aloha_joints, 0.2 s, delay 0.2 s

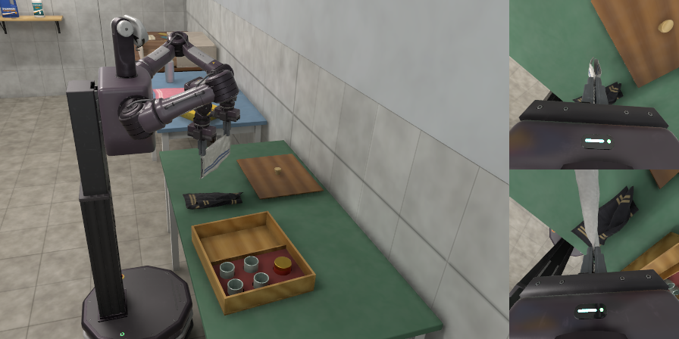R joints 115 14 -105 122 -70 16 -32, 328 -4 232, 0 -1 -100, 76 -65 0, 2. L joints 119 36 -121 106 -71 19 26, 477 170 232, 0 -1 -100, 76 -65 0, 2. Torso joints 780. Base. Camera 32 -1578 1027, 28 83 -48, 95 -30 5
[2.081, 0.629, -2.118, 1.843, -1.233, 0.328, 0.452, 0.02, 2.015, 0.248, -1.830, 2.133, -1.223, 0.285, -0.552, 0.02, 0.780, 0.000, 0.000, 0.000]

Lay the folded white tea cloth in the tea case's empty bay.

[2.082, 0.631, -2.118, 1.845, -1.234, 0.327, 0.452, 0.01, 2.016, 0.247, -1.829, 2.135, -1.224, 0.285, -0.548, 0.01, 0.780, 0.019, -0.022, -0.239]
